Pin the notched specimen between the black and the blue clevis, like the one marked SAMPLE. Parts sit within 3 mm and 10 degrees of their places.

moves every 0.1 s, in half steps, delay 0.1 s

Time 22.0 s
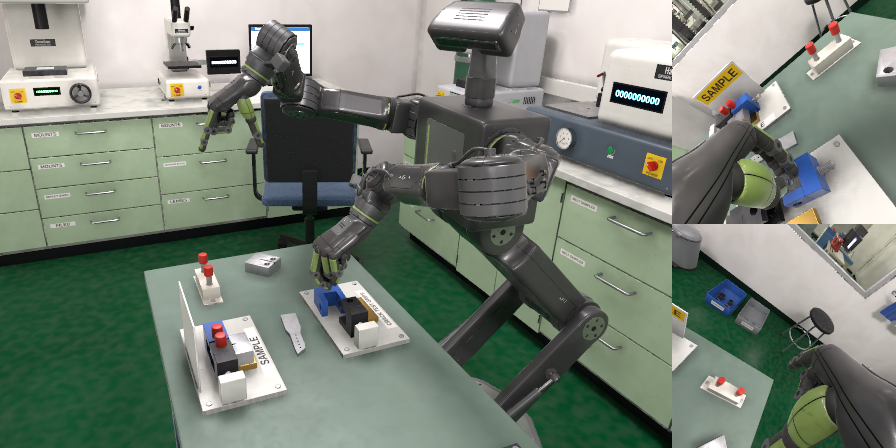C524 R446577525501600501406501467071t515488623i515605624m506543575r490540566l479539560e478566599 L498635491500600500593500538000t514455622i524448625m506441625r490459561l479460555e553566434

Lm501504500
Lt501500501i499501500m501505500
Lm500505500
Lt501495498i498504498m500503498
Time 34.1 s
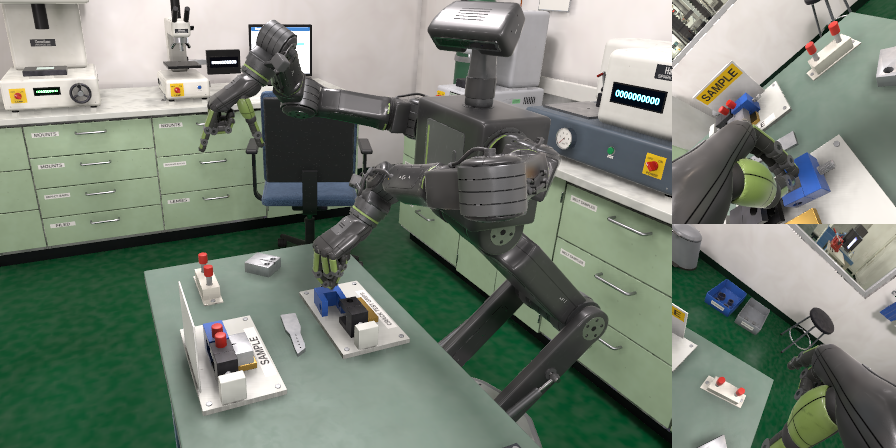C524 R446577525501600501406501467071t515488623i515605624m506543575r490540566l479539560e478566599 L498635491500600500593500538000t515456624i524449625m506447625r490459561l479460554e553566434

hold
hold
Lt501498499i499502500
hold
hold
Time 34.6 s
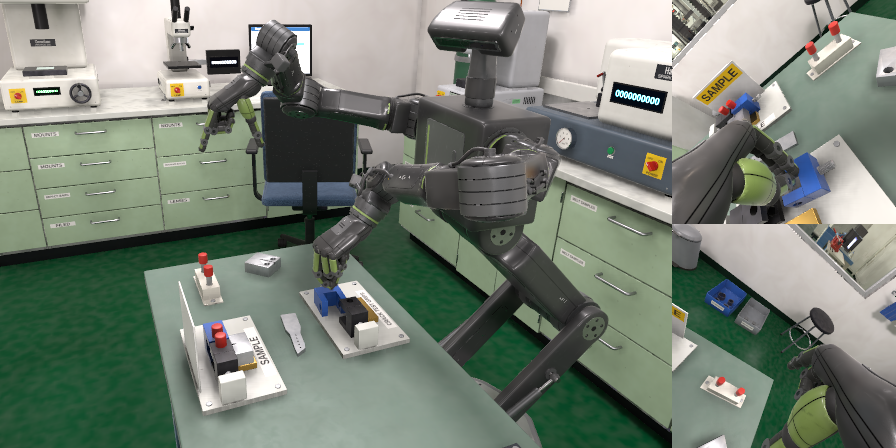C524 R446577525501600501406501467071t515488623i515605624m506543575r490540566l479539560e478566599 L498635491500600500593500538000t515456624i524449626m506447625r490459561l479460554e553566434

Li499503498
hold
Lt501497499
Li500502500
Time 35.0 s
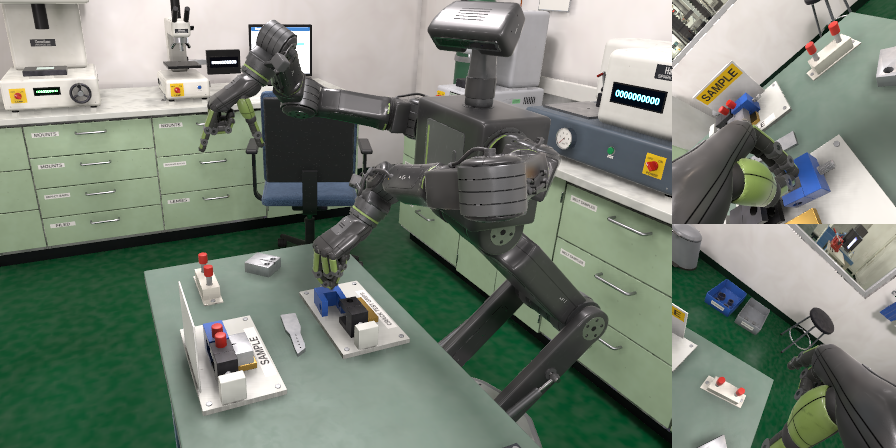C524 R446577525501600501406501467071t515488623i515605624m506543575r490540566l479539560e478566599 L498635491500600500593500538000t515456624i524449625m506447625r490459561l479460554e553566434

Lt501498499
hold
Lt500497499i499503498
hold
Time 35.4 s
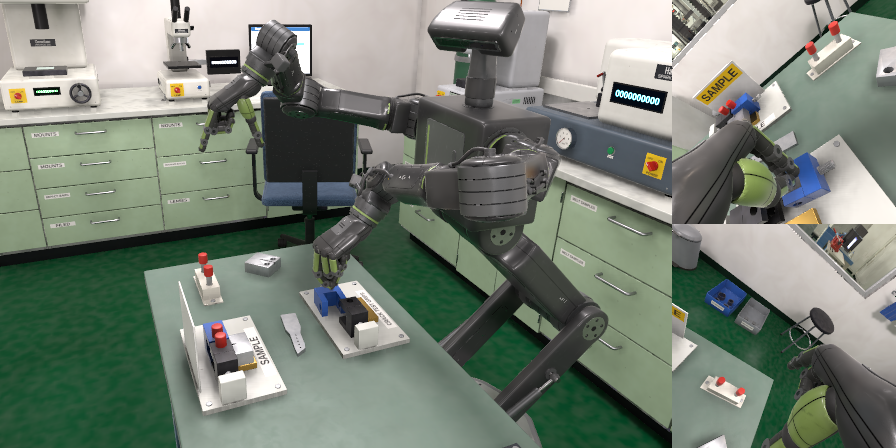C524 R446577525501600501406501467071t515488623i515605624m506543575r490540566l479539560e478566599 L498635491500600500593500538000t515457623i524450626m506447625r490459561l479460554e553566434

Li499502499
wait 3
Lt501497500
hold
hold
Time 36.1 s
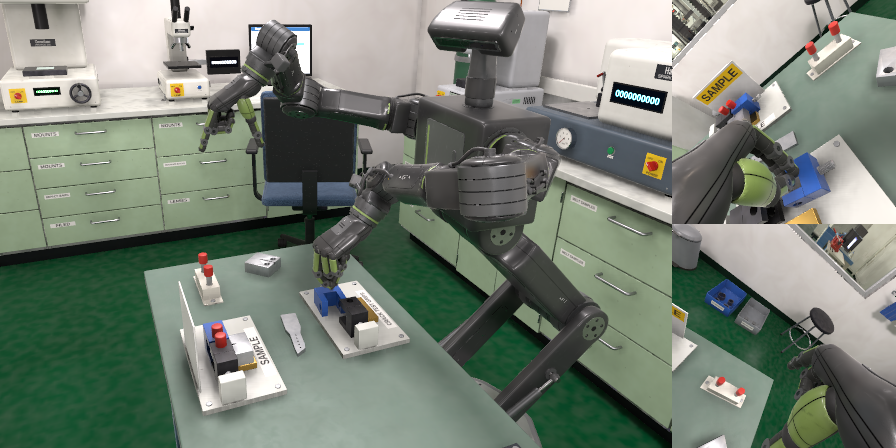C524 R446577525501600501406501467071t515488623i515605624m506543575r490540566l479539560e478566599 L498635491500600500593500538000t515456624i524449626m506447625r490459561l479460554e553566434

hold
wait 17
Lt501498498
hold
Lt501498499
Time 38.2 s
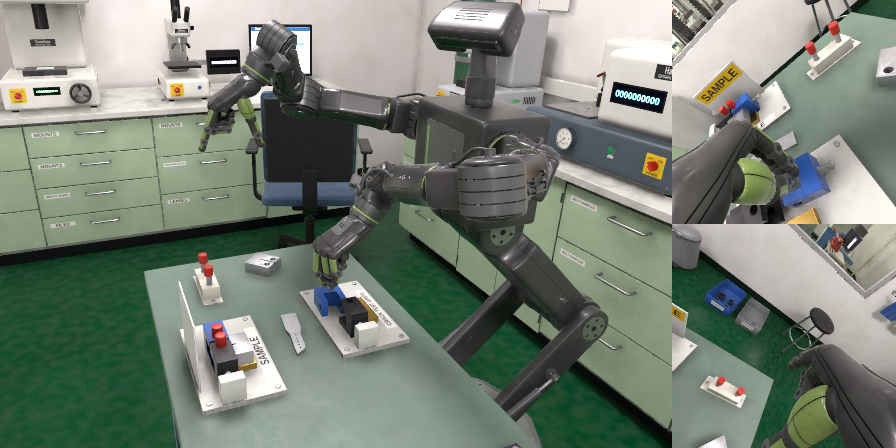C524 R446577525501600501406501467071t515488623i515605624m506543575r490540566l479539560e478566599 L498635491500600500593500538000t515456623i524449626m506447625r490459561l479460554e553566434

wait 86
L500498502500502500500
L500498502504506499500t500502500i500497500m500497500l500500501
L500496500508512500500t500520503i502482503m501480503r500500502l501501502
L500494498513520501500t501538502i503466502m500467502r500501505l500501504
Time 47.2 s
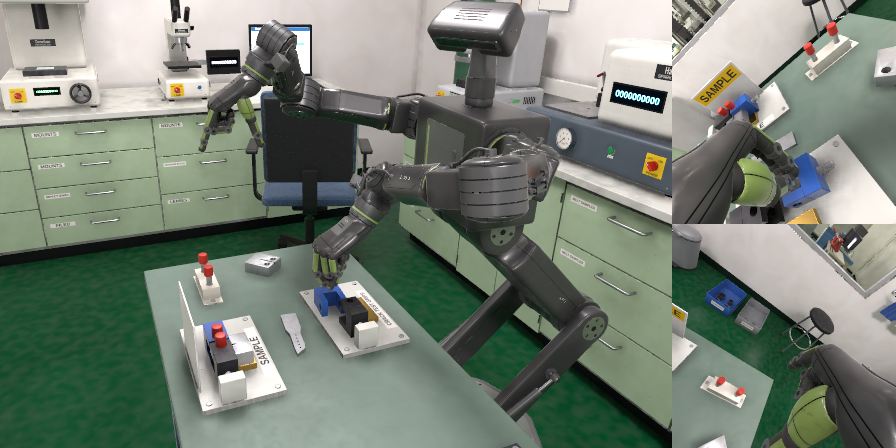C524 R446577525501600501406501467071t515488623i515605624m506543575r490540566l479539560e478566599 L498635491500600502594499535000t515457624i524448626m506446625r490459561l478460555e556566432

L497494497515526501500t500540500i502464500m500466500l500501504
L497494497516530501500i499476498m500477498r500500502
L497492497519532502500i497487497m500489498r500500501
L497492497519532502500t500504499r500500501
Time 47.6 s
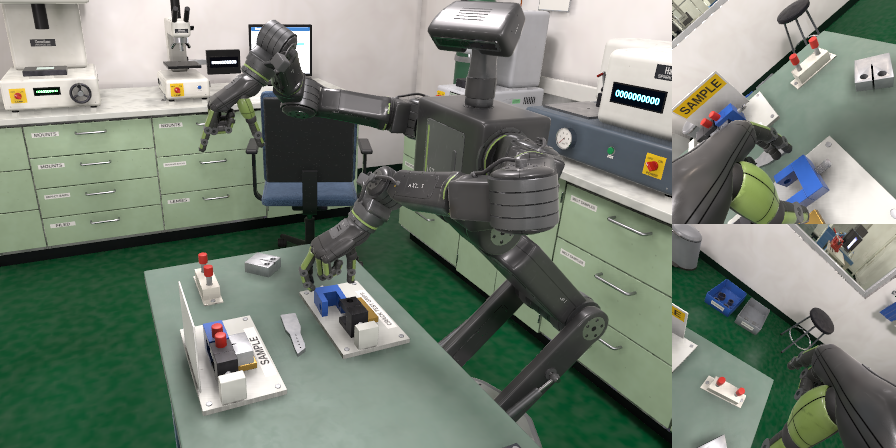C524 R446577525501600501406501467071t515488623i515605624m506543575r490540566l479539560e478566599 L497634490501599513599497515074t515498625i526410627m506408626r490460565l478461559e568569427

L495492497518530500500
L496494499518530500500
L496494499519532502500e522500495
L495494497516532501500
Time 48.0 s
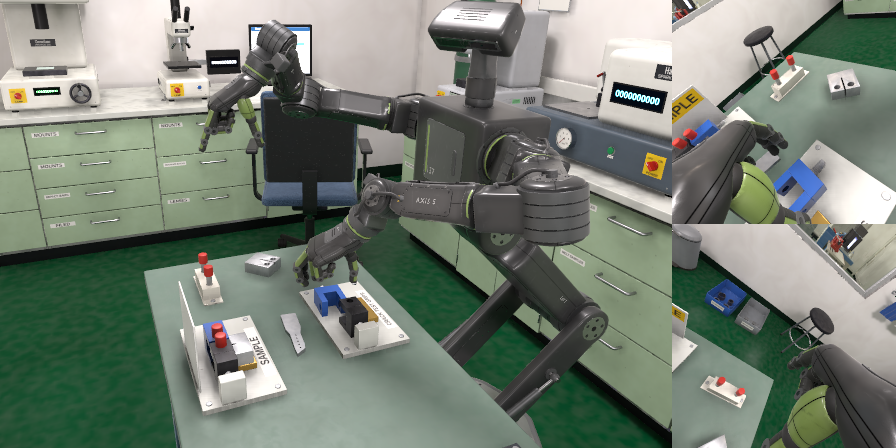C524 R446577525501600501406501467071t515488623i515605624m506543575r490540566l479539560e478566599 L496633490505596526600497491079t515500624i524406625m506406626r490460566l478461559e574570425

L493494497516530499500
L493496497518530496500
L493498497518532496500
L492498500517532494500
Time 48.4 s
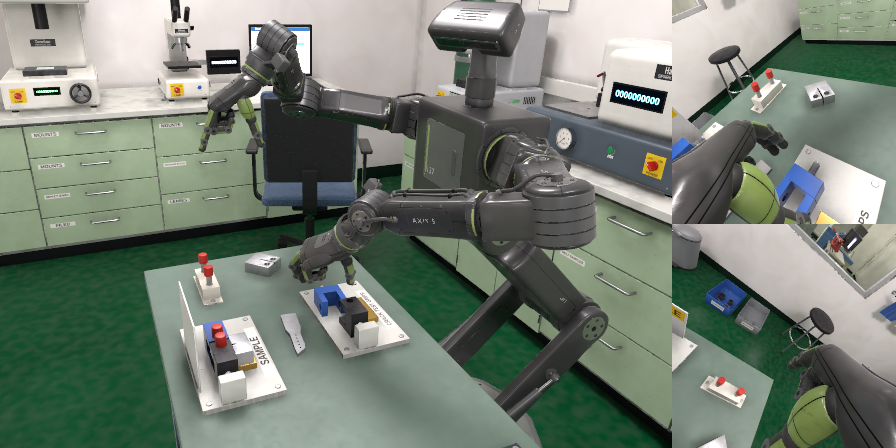C524 R446577525501600501406501467071t515488623i515605624m506543575r490540566l479539560e478566599 L495632489514592537595498468079t515500624i524406625m506406626r490460566l478461559e574573425

L492498502517532492500
L492500502515532493500
L492500502514532491500
L492500502514532489500
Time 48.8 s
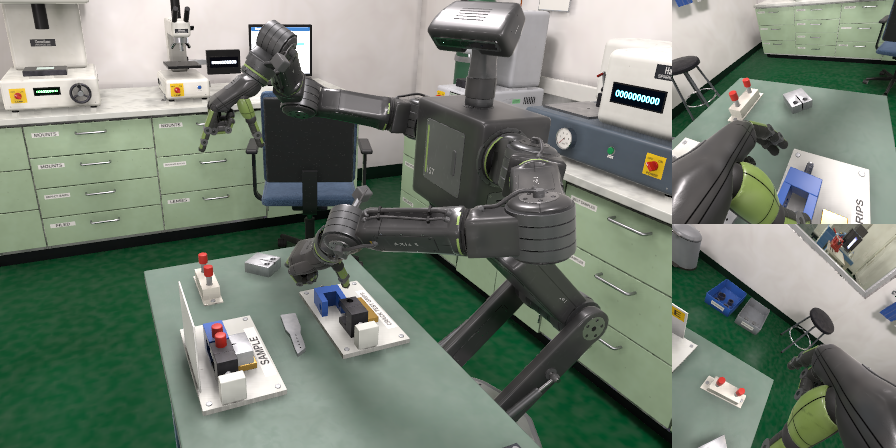C524 R446577525501600501406501467071t515488623i515605624m506543575r490540566l479539560e478566599 L493632489529586542584498446079t515500624i524406625m506406626r490460566l478461559e566579427

L492502502514532489500
L492504502512532487500e444512524
L492504502511532485500
L492504502509530486500
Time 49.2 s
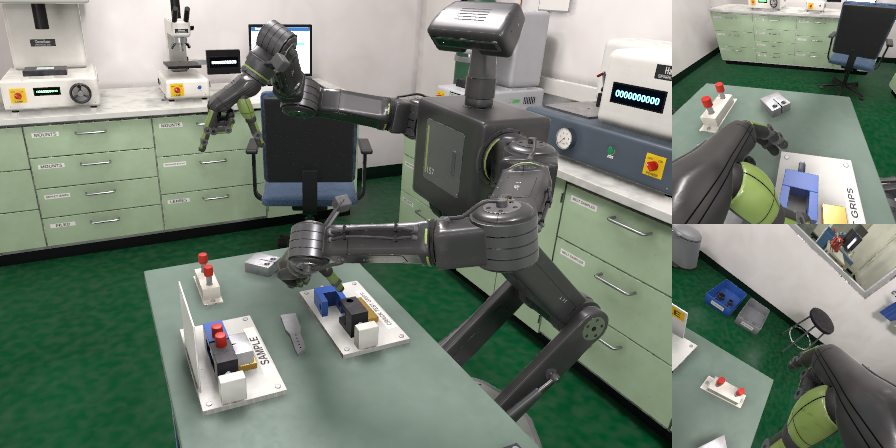C524 R446577525501600501406501467071t515488623i515605624m506543575r490540566l479539560e478566598 L492633488547578541569498427079t515500624i524406625m506406626r490460566l478461559e553583432

L493504504509530486500
L495506503511530485500e438536546
L495506503511532485500
L495508503509530486500
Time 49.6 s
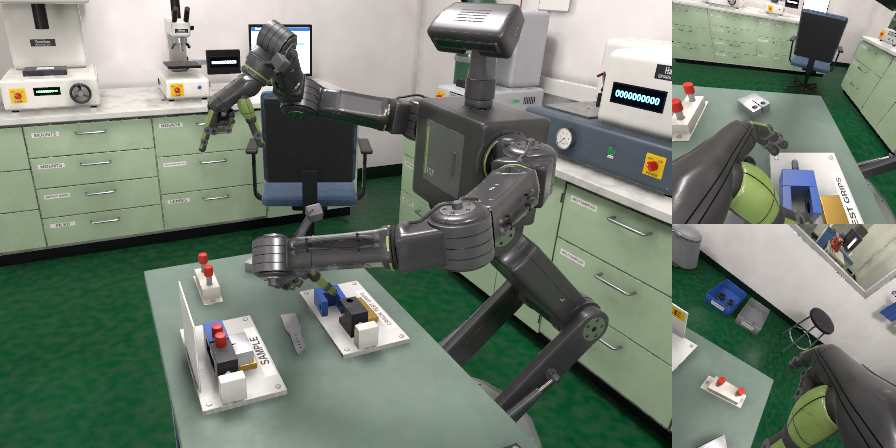C524 R446577525501600501406501467071t515488623i515605624m506543575r490540566l479539560e478565599 L490634488564569535550498413079t515500624i524406625m506406626r490460566l478461559e540589441

L495506505507528486500
L497500503506522491500
L500498502505514493500
L502498502
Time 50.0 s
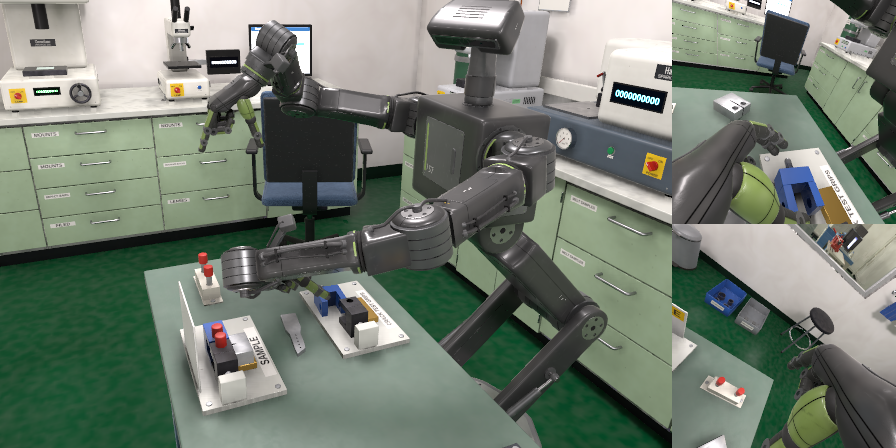C524 R446577526501600501406501467071t515488623i515605624m506543575r490540566l479539560e478566599 L489635488575561526533500405079t515500624i524406625m506406626r490460566l478461559e531592451

L502498502500502500500
hold
hold
hold
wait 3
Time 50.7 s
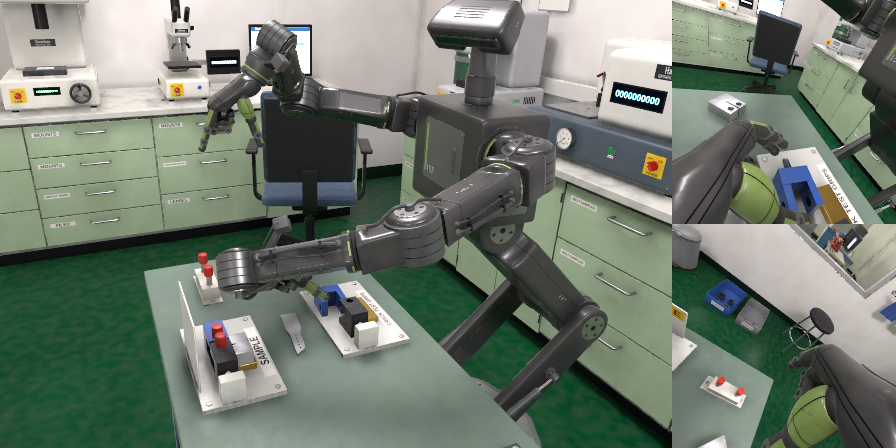C524 R446577525501600501406501467071t515488623i515605624m506543575r490540566l479539560e478566599 L489635488576560525531500405079t515500624i524406625m506406626r490460566l478461559e531593452

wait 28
L507512505498500500500
L511526506498502502500
L509530504
L507528503
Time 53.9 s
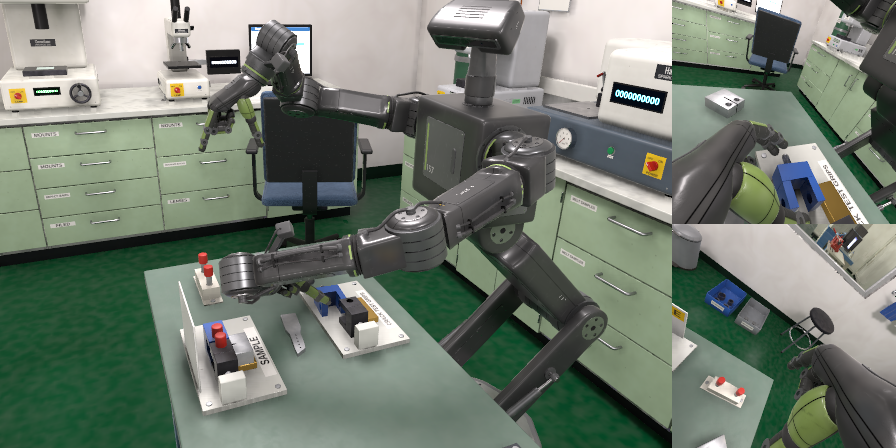C524 R446577525501600501406501467071t515488623i515605624m506543575r490540566l479539560e478566599 L491640488576561524530500405079t515500624i524406625m506406626r490460566l478461559e531595452

L504526501
L502520502
L502510502
hold
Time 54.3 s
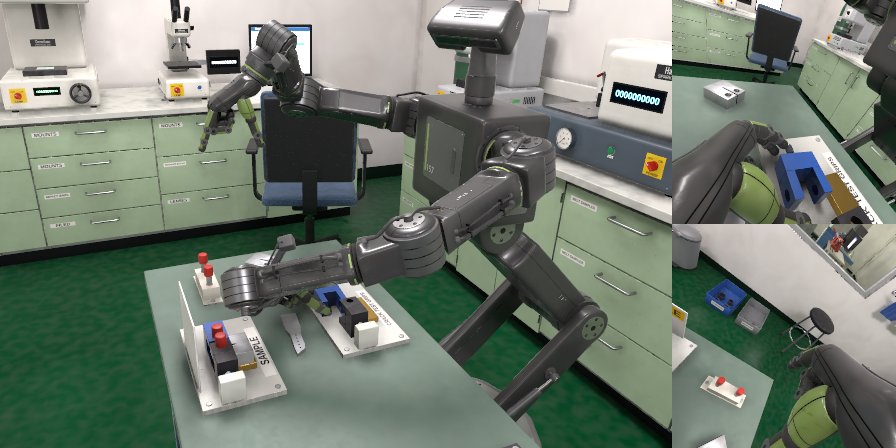C524 R446577525501600501406501467071t515488623i515605624m506543575r490540566l479539560e478566599 L491644488576561524530500405079t515500624i524406625m506406626r490460566l478461559e531597453

hold
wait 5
Lt500494500i500506500m500505500
hold
Lt500494500i500506500m500505500
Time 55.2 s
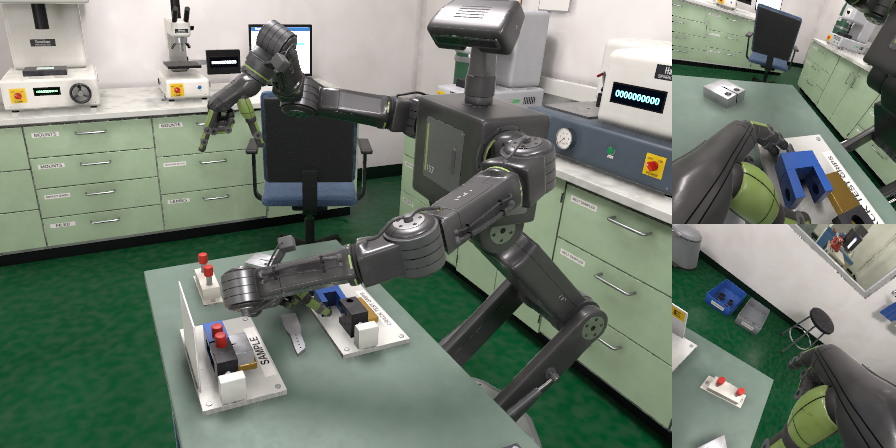C524 R446577525501600501406501467071t515488623i515605624m506543575r490540566l479539560e478566599 L491644488575561524530500405071t515496624i524411625m506410626r490460566l478461559e531597453

Lt500495500i500506500m500505500
Lt500495500i500506500m500505500
Lt500495500i500506500m500505500
Lt500495500i500505500m500505500
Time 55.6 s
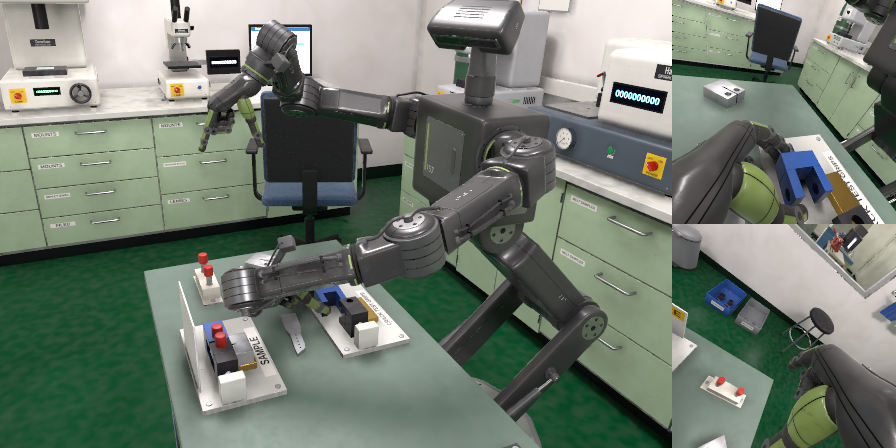C524 R446577525501600501406501467071t515488623i515605624m506543575r490540566l479539560e478566599 L491644488575561524530500405059t515490624i524418625m506416626r490460566l478461559e531597453

Lt500495500i500505500m500505500
Lt500501500i500501500m500505500
Lt500500501m500501500
Lt501485499i499507500m500506499r500500499l501500499
L502498502t502470495i499514499m500512497r500500497l501500497
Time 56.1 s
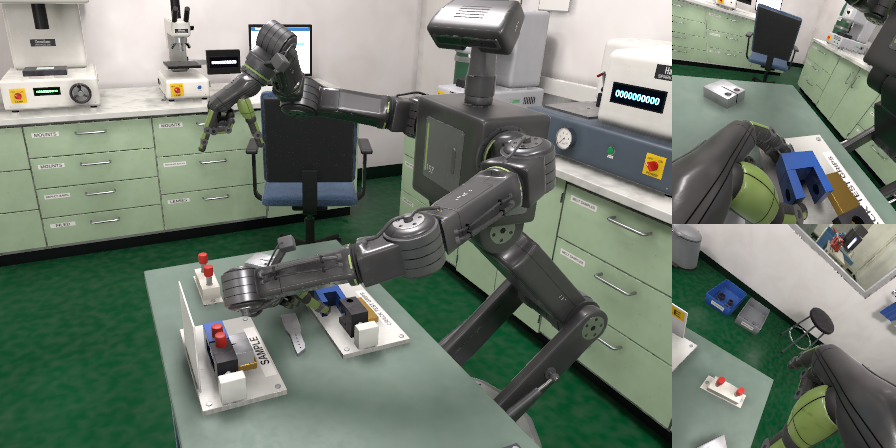C524 R446577526501600501406501467071t515488623i515605624m506543575r490540566l479539560e478566599 L491644488575561524530500405055t515489625i524420625m506419626r490460566l478461559e531597453

Lt503462490i498518497m499517495
Lt503464491i498518497r500500497
Lt503463490i498520496m499519494r500500497l501499498
Ll501499498
Lm500519495r500500497l500499498
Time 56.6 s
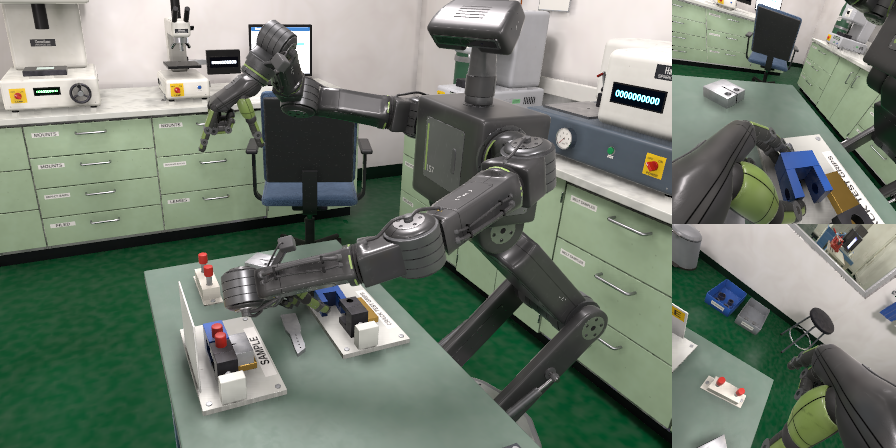C524 R446577525501600501406501467071t515488623i515605624m506543575r490540566l479539560e478566599 L491644488575561524530500405051t515487625i524421625m506421625r490460561l479460555e531597453

hold
Lr500499497l500500498
L503498503
L503500503r500499498l500499498
hold
Lr500499498
hold
hold
Lr499498499l500499499
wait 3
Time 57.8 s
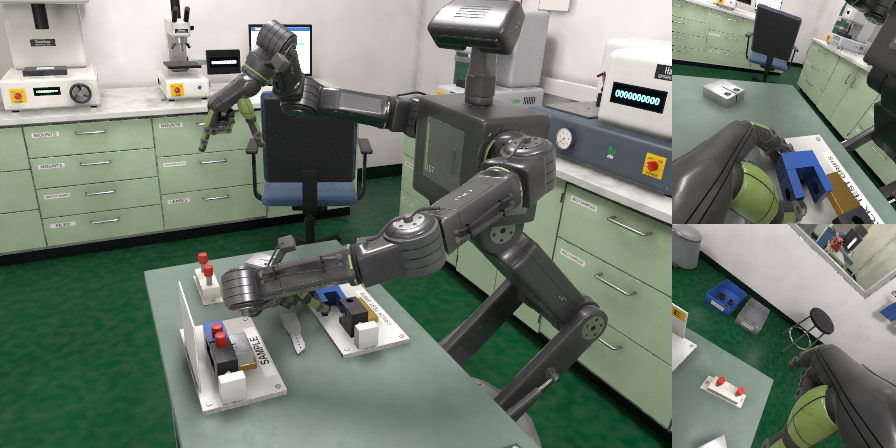C524 R446577525501600501406501467071t515488623i515605624m506543575r490540566l479539560e478566599 L491644489576561524530500405051t515487625i524421625m507421625r490457556l478458551e531597453

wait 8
L502486502498500502500
L502474502497500507500
L503470503495500515500e518468470
L505472503493498524500
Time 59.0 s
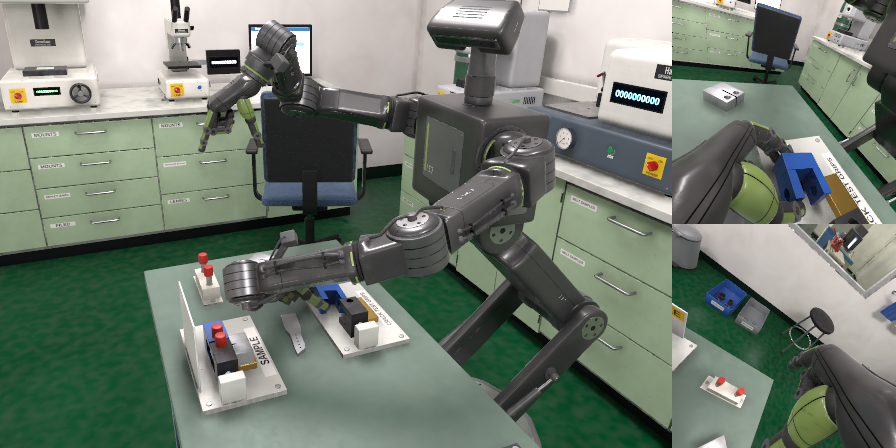C524 R445577525501600501405501467071t515488623i515605624m506543575r490540566l479539560e478566599 L491642489572566522530500405051t514487625i523421625m506420625r490457556l478458551e533594449

L507470503490498531500
L507468505491500533500
L507474505491500533500
L505476505489500535500
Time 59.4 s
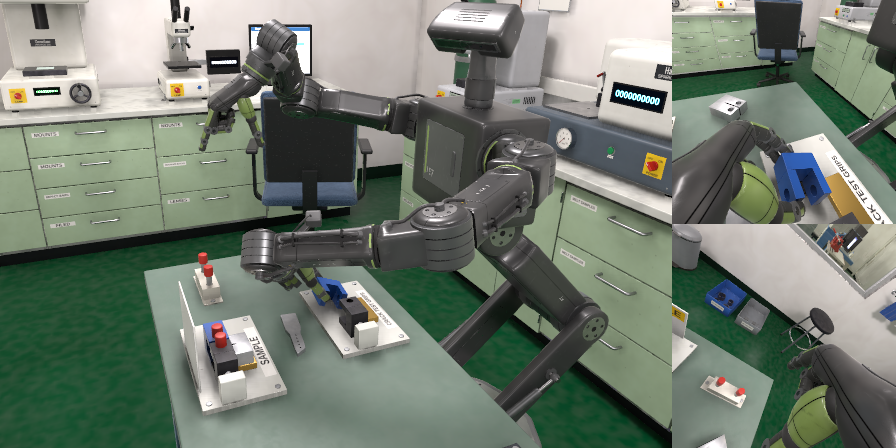C524 R446577525501600501406501467071t515488623i515605624m506543575r490540566l479539560e478566599 L492637489554583517530500405051t514487625i524421625m506420625r490457556l478458551e542587440

L505474505489500535500
L507474505491500535500e537476474
L509474504491500533500e538478476
L507476505489500533500e538476476
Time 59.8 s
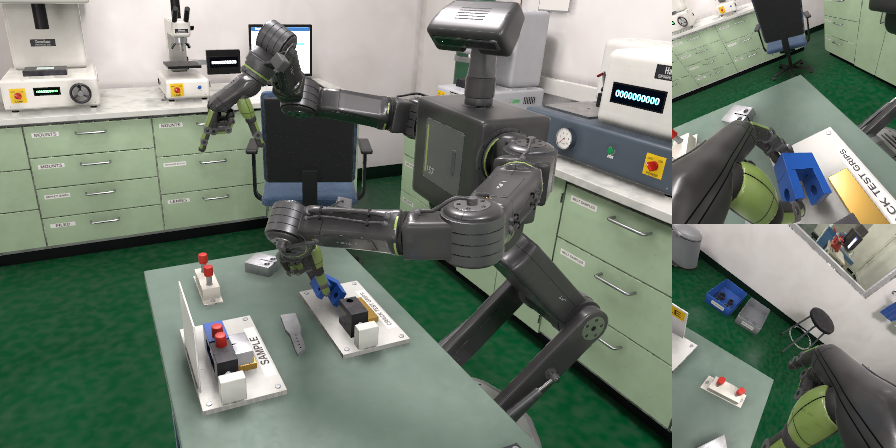C524 R446577525501600501406501467071t515488623i515605624m506543575r490540566l479539560e478565599 L492633489530595509530500405051t514487625i524421625m506420625r490457556l478458551e551582433

L509480506489500533500
L509476506491500535500
L509476506491500535500
L509480506489500533500
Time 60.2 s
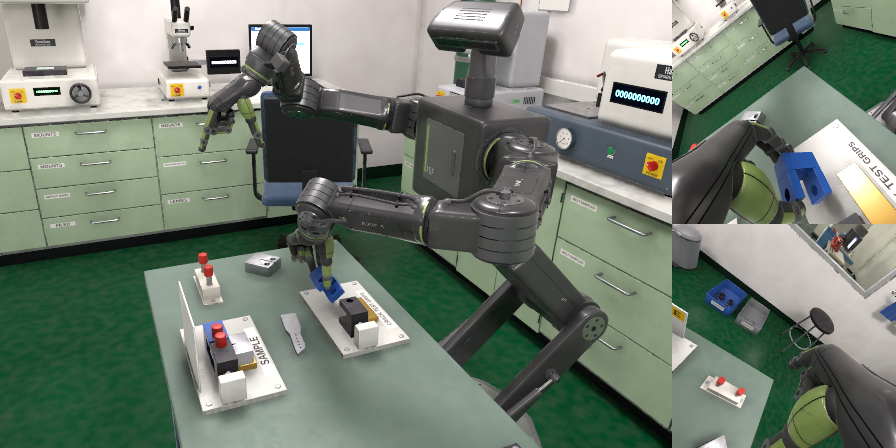C524 R446577525501600501406501467071t515488623i515605624m506543575r490540566l479539560e478566599 L493630490504600501531500405051t514487625i524421625m506421625r490457556l478458551e560579429

L510488508489500535500
L512496510489500535500t505462489m499518495
L514504509489500533500
L512508510489500533500e536500488
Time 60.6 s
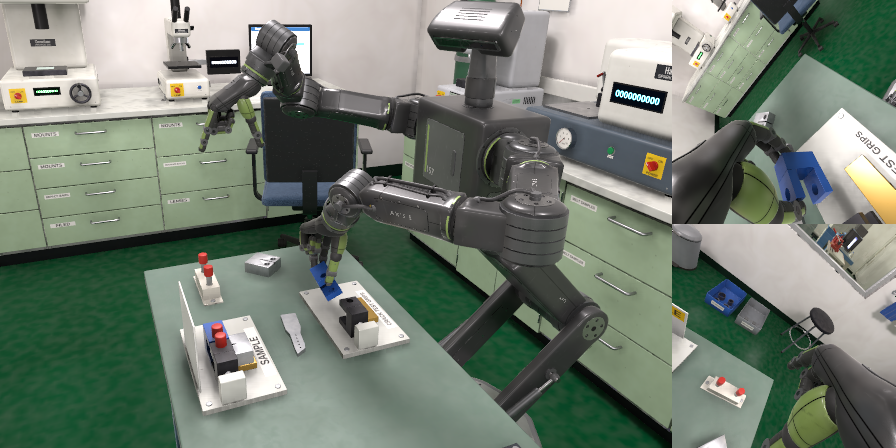C524 R446577525501600501406501467071t515488623i515605624m506543575r490540566l479539560e478566599 L494630491478597492531499405051t516487625i524421625m506421625r490457556l478458551e569578426

L512512508489500535500e531502493
L510512508489500535500e533508491
L510514508491500533500t502463490e527514492
L509512506490500531500
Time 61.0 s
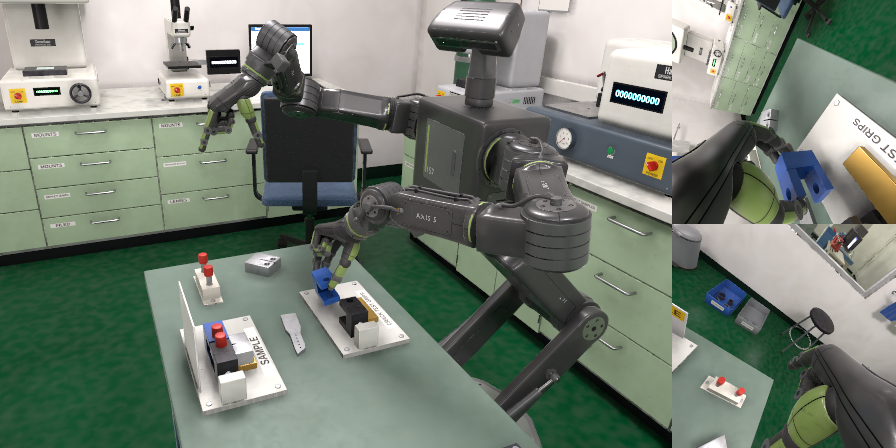C524 R446577525501600501406501467071t515488623i515605624m506543575r490540566l479539560e478566599 L495633492454588485531500405051t517487625i524420625m506421625r490457556l478458551e576580424

L508508507493502524500
L505504505496502517500
L503500503
L503496503498500502500
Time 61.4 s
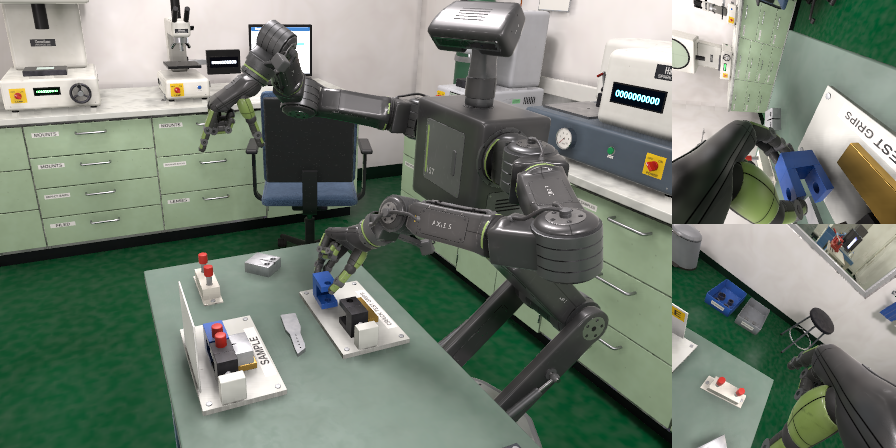C524 R446577525501600501406501467071t515488623i515605624m506543575r490540566l479539560e478566599 L496635492443580482531501405051t517487625i524420625m506421625r490457556l478458551e579583423

Lt500463489
hold
L500496502
hold
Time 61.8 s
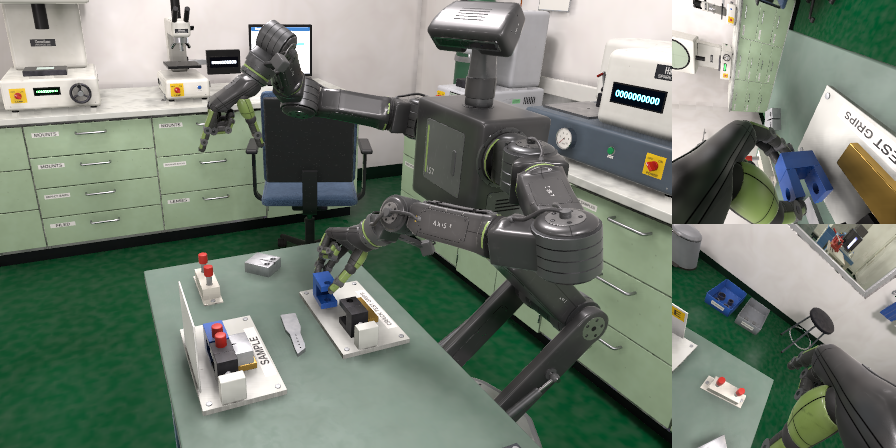C524 R446577525501600501406501467071t515488623i515605624m506543575r490540566l479539560e478566599 L495635492443580482531500405051t515487624i524421625m506420625r490457556l478458551e579583423

hold
hold
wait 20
L505502503498500502500
L507510505
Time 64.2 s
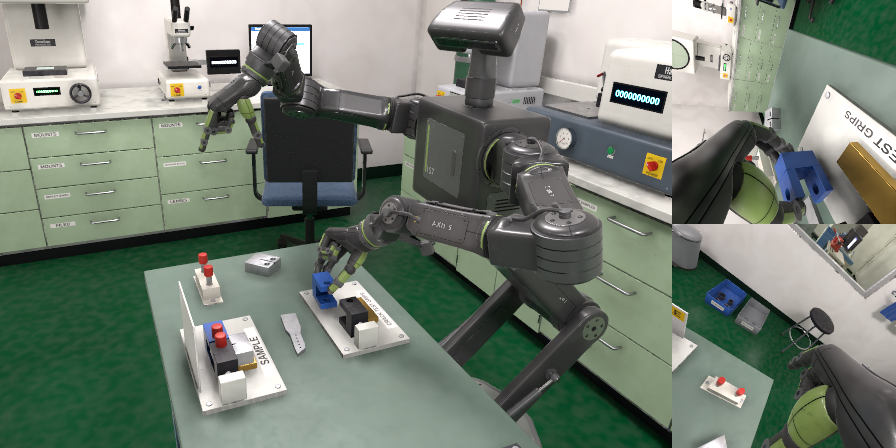C524 R446577525501600501406501467071t515488623i515605624m506543575r490540566l479539560e478566599 L495636492443580481531500405051t515487624i524421625m506420625r490457556l478458551e579583423

L507512503500498502500
L502508502
hold
hold
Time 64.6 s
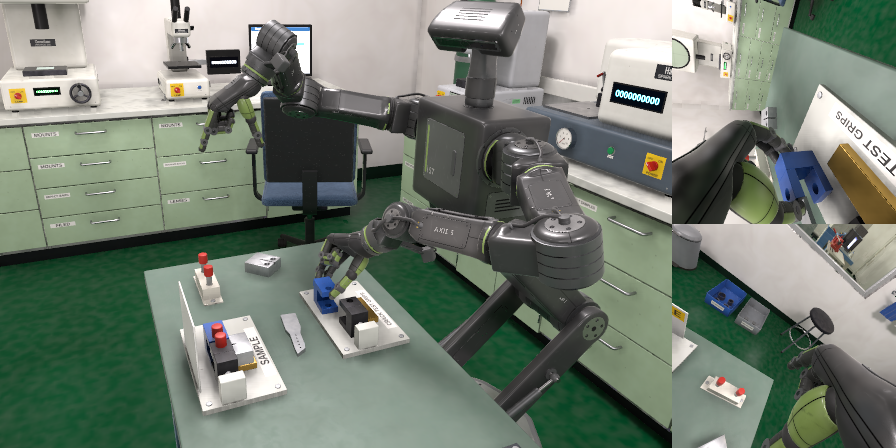C524 R446577525501600501406501467071t515488623i515605624m506543575r490540566l479539560e478566599 L496638492442579481532500405051t515487624i524421625m506420625r490457556l478458551e579585423

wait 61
L501498504t501481497i499510498m500509498
Lt500501500i500501500m500501500
Lt500502500i500498500m500498500
Lt500503500i500495500m500495500
Lt500509499i500489500m500489500r500501502l500501501
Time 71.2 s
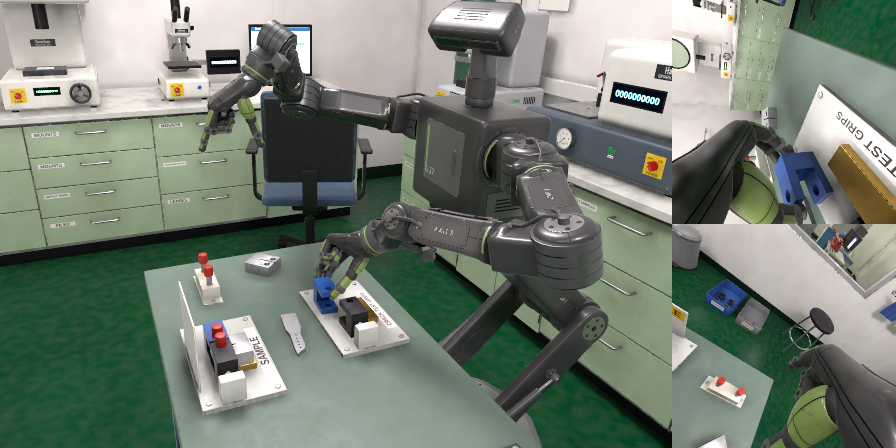C524 R446577525501600501406501467071t515488623i515605624m506543575r490540566l479539560e478566599 L496638492442579481532500405058t514491624i524419625m506418625r490457556l478458551e579585424

L502494502t500507500i500492500m500493500r501504504l501502505
L502476502t500504500i500497500m500497500r500501505l500501503
L500458502500502500500t501499501r500501503l501502505
L500462500499514494500t501497500r500499505l500500503
